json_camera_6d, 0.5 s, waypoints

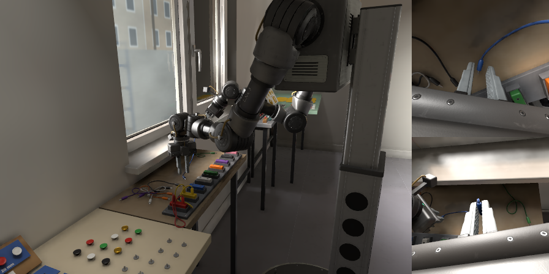R -25 -64 1312, -65 68 35, 19 -30 94, 8. L -94 141 1197, 4 98 21, 92 -12 37, 22. Base. Camera 1235, -2 -96 -27
{"right": {"position": [-0.025, -0.064, 1.312], "rotation": [-0.739, -0.670, -0.063, 0.191, -0.298, 0.935], "gripper": 0.008}, "left": {"position": [-0.094, 0.141, 1.197], "rotation": [-0.384, -0.183, 0.905, 0.922, -0.120, 0.367], "gripper": 0.022}, "base": [0.000, 0.000, 0.000]}

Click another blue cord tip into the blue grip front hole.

{"right": {"position": [-0.025, -0.064, 1.312], "rotation": [-0.739, -0.670, -0.063, 0.190, -0.298, 0.935], "gripper": 0.000}, "left": {"position": [-0.094, 0.163, 1.204], "rotation": [-0.396, -0.109, 0.912, 0.915, -0.128, 0.383], "gripper": 0.022}, "base": [0.000, 0.000, 0.000]}
